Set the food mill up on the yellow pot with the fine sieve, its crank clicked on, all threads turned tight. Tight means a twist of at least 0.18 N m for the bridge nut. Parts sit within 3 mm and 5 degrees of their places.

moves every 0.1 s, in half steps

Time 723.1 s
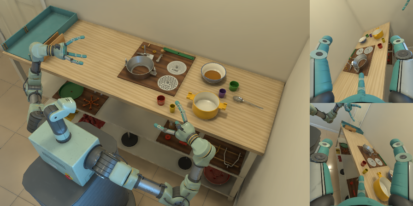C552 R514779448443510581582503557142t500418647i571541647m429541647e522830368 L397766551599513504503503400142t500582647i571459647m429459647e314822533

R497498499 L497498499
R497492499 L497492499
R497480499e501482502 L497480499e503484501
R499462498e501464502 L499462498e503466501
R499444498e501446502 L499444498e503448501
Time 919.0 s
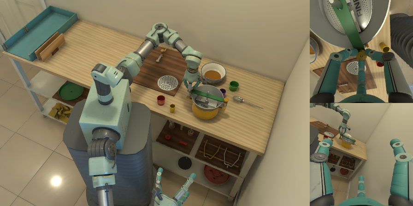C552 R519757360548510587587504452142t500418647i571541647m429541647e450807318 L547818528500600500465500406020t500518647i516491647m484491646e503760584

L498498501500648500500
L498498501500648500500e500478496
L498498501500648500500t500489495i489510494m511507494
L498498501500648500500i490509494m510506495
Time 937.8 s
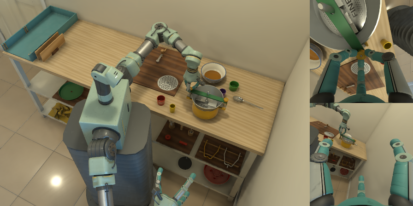C552 R518757360548510587587504452142t500418647i571541647m429541647e450807318 L547818528500600500459500409019t500518646i514490646m490486645e503759584

L497496499500514500500m521510488
L497496499500512500500m517513489
Li483521485m514515490
Lt500480490i485520486m501515497
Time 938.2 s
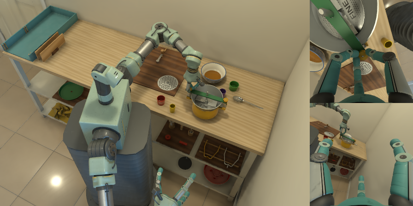C552 R519757360548510587587504452142t500418647i571541647m429541647e450807318 L547818528500600500454500411016t500520647i511492645m500485641e503759583

Lt500479490m500516497
Lm499516497
Lt500478489i486519486m499517497
hold
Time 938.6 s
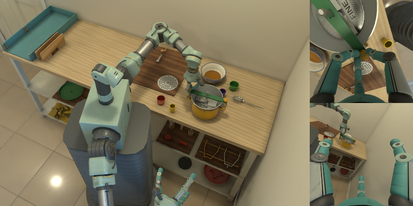C552 R519757360548510587587504452142t500418647i571541647m429541647e450807318 L547818528500600500453500412016t500521647i511493644m498487642e503759583

Lt500477488i487518487m498518497
Lt500478489i486515488m499517497
Lt500489496i493507495m501506499
Lt500499500i500499500m501500500
Lt500502500i502499500m499499500
Lt500503500i503499500m497499500
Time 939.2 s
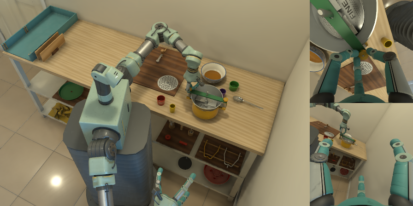C552 R518757360548510587587504452142t500418647i571541647m429541647e450807318 L547817528500600500453500412020t500523648i513491645m498485642e503759583

Lt500504499i503500499m495499500
Lt500506499i507497500m488497502
Lt500502499i509496501m484496503
Li508496502m480501504
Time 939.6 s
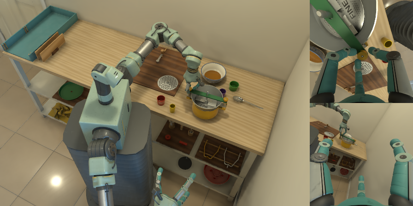C552 R519757360548510587587504452142t500418647i571541647m429541647e450807318 L547818528499600500453500412033t500528647i520488645m485482644e503759583

Lm486504503
Li502499501m494504502
L498498501500486500500m500503501
L496498500500462500500m502501500
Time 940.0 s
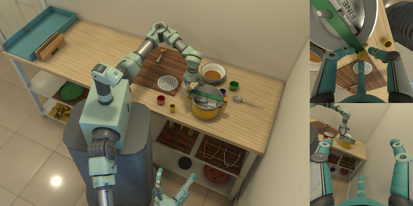C552 R518757360548510587587504452142t500418647i571541647m429541647e450807318 L547818528500600500456500410038t500527647i523487646m476486647e503759583

L496498500500440500500
L494498500500426500500
L496498501499436498500
hold
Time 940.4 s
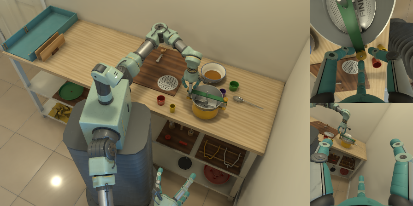C552 R518757360548510587587504452142t500418647i571541647m429541647e450807318 L547818528500600500490500401037t500527647i523487646m477486647e503760584

hold
L498498501500494500500
hold
hold
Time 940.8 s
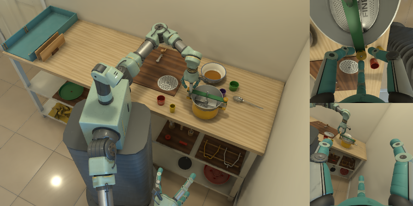C552 R518757360548510587587504452142t500418647i571541647m429541647e450807318 L547818528500600500494500400037t500527647i523487646m477486647e503760584

Lt500495500i496502500m504503500
hold
Lt500495500i496502500m504503500
Lt500495500i496502500m505503500
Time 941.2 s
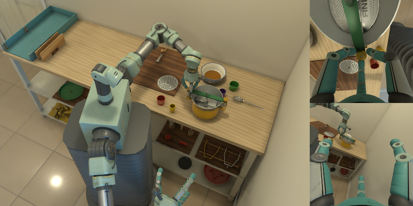C552 R518757360548510587587504452142t500418647i571541647m429541647e450807318 L547818528500600500494500400028t500522647i519489646m481489647e503760584

Lt500495500i496502500m505503500
Lt500495500i496502500m502501500
Lt500500499i496503500m500500499
Lt500498499i500501500m502501499
Lt500491496i491506495m513507494
Lt500485494i485509491m520511490
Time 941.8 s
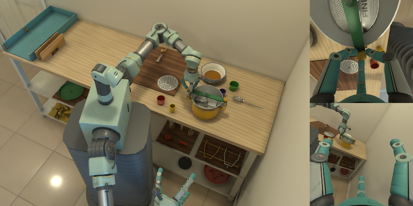C552 R519757360548510587587504452142t500418647i571541647m429541647e450807318 L546818528500600500494500400021t500518646i516491646m483490647e503760584

Lt500485493i484509490m520511489
L498496501500504500500i484509491
L498496501500508500500m518511490
L498496501500512500500t500487494
L498496501500514500500
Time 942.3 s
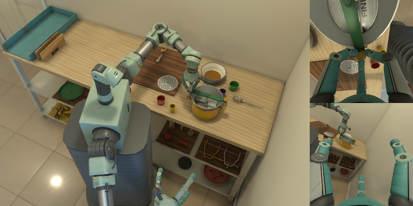C552 R519757360548510587587504452142t500418647i571541647m429541647e450807318 L547818528500600500491500400020t500517646i515491646m483491647e503760584

L498496501500514500500
L498496501500512500500
L496496501500512500500
L496496501500512500500
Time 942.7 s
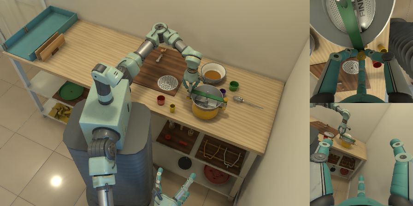C552 R518757360548510587587504452142t500418647i571541647m429541647e450807318 L547818528500600500484500401020t500517646i515490646m483492647e503760583

L496496501500514500500
L498496501500514500500m520508490
L498496501500514500500
L498496501499512498500t500486493i484512490m521508489
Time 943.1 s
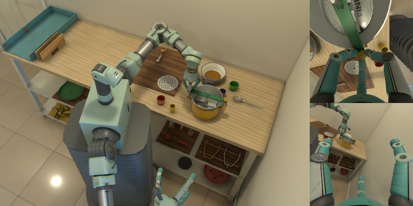C552 R519757360548510587587504452142t500418647i571541647m429541647e450807318 L546818528499600500477500403020t500517646i514489646m483492647e503760584

L498496501499512498500t500484492i482514488m524509487
L498496501499512498500t500483491i480516486m526510485
L497496499500514500500t500482491i479516485m527510485
L497496499500514500500i479517485
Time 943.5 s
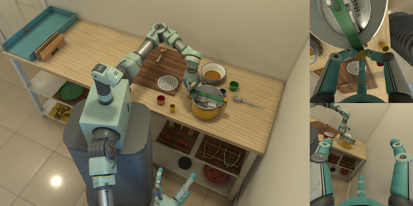C552 R519757360548510587587504452142t500418647i571541647m429541647e450807318 L547818528500600500471500404019t500517646i514489646m483493646e503760584

L497496499500514500500m527508485
L498496501500512500500
L498496501500510500500
hold
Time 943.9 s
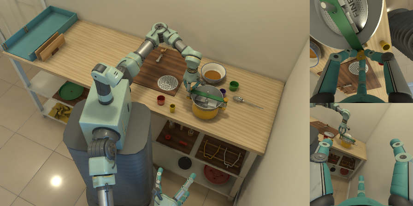C552 R519757360548510587587504452142t500418647i571541647m429541647e450807318 L547818528500600500465500406019t500516646i514488646m483494646e503760584

Li480519485m528506485
hold
Li481520485m529505484
hold
L497496499500504500500
L497496499500508500500
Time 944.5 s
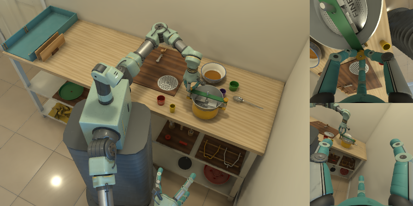C552 R519757360548510587587504452142t500418647i571541647m429541647e450807318 L547818528500600500464500407019t500516646i514488646m483493646e503760584

L497496499500512500500i481521484m529504484
L498496501500514500500
L498496501500516500500
L497496499500516500500i481523484m530503484
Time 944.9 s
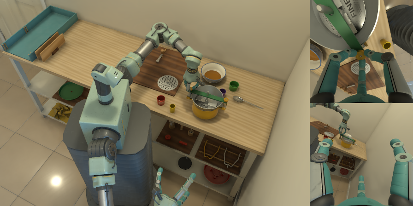C552 R519757360548510587587504452142t500418647i571541647m429541647e450807318 L547818528500600500458500409019t500516646i515488646m483493646e503759583

L497496499500514500500
hold
Lm530501484
hold
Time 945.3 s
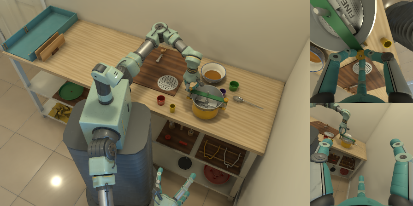C552 R519757360548510587587504452142t500418647i571541647m429541647e450807318 L547818528499600500454500411019t500516646i515488646m484493646e503759583

Lt499484491i481525483
hold
Lt499484492i481525483m530500485
L497496499500506500500
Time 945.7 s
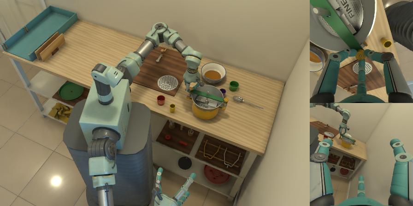C552 R519757360548510587587504452142t500418647i571541647m429541647e450807318 L547818528499600500454500411019t500516646i516488646m484492646e503759583

L496496500500510500500
L496496500500514500500
L496498501500514500500
L496498501500514500500t500481490m513513491
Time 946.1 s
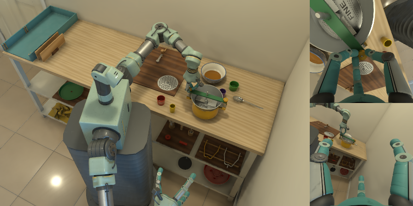C552 R519757360548510587587504452142t500418647i571541647m429541647e450807318 L547817528500600500449500414017t500518647i514492645m506485638e503759583

L496498501500514500500t500480489i483520485m500518496
Lt500488493i483499493m498514499
Lt500489495
hold
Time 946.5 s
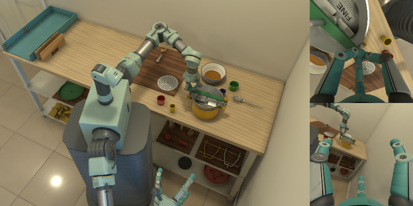C552 R518757359548510587587503452142t500418647i571541647m429541647e450807318 L546817527500600500444500417001t500507642i509507639m506495636e503759583

Lt500509504i501487507m487500510
Li500488507
Lm488501509
Li494493502m492499507
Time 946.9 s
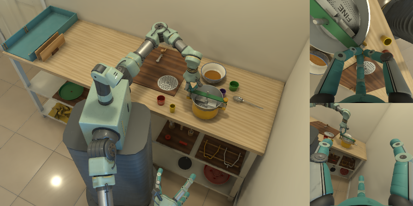C552 R518757359548510587587504452142t500418647i571541647m429541647e450807318 L547816527500600500444500417005t500515646i513501646m502498641e503758583

Li492496500m494500506
L496500506
L496496506i491497499
Lt500493497i486500494m499502500
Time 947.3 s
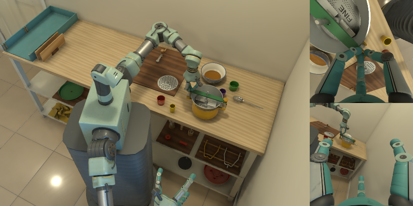C552 R518757359548510587587504452142t500418647i571541647m429541647e450807318 L547816527500600500444500417004t500516646i513501648m501499643e503758583

L496498506t500486493i477505487m509507493
Lt500481490i471509480m517510485
Lt500487493i475506484m513508489
L496498501500500500500t500501503i496494500m495499504
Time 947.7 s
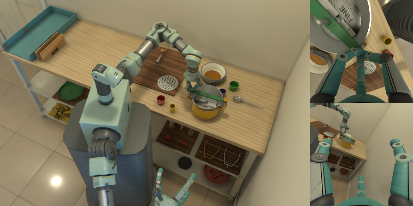C552 R519757359548510587587504452142t500418647i571541647m429541647e450807318 L547816527500600500444500417000t500509644i511502647m502498642e503758583

Li497494500
Lt500501502m494500503
L497500503t500496500
Lt500495499i497498499m497500501
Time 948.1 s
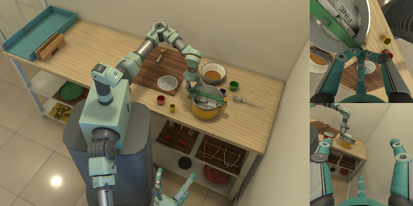C552 R518757360548510587587503452142t500418647i571541647m429541647e450807318 L547815527500600500443500418001t500511647i511498647m498498645e503758583

Lt500503499i502495499m488495501
Lt500513499i511490499m482491501
Lt500517499i515488499m478489501
Lt500514500i512492500m479489502
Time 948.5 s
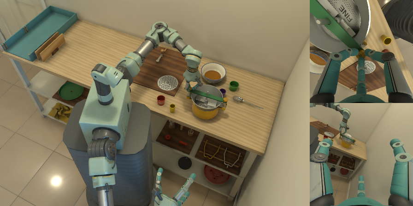C552 R518757360548510587587504452142t500418647i571541647m429541647e450807318 L547815527500600500444500417022t500521646i518490646m486492644e503758583

Lm484491502
Lm491495501
Li499500500m501500500
Li499500500m504502500
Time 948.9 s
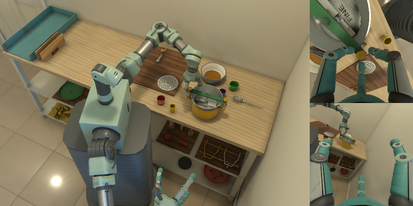C552 R519757360548510587587504452142t500418647i571541647m429541647e450807318 L547816527500600500444500417043t500528646i525486646m472484646e503758583

hold
hold
hold
L498496507m501500500
L498498511
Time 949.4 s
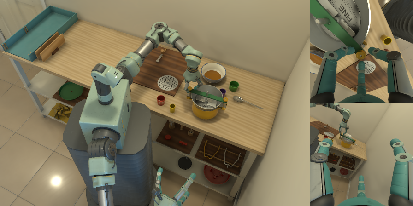C552 R518757360548510587587504452142t500418647i571541647m429541647e450807318 L547816527500600500444500417039t500528646i524486646m476486646e503758583

L496506512
L497514508
L497514503
hold
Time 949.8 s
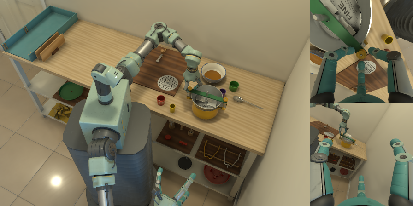C552 R518757360548510587587503452142t500418647i571541647m429541647e450807318 L546817529500600500444500417039t500528646i524486646m476486646e502759584

hold
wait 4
L499500503
hold
hold
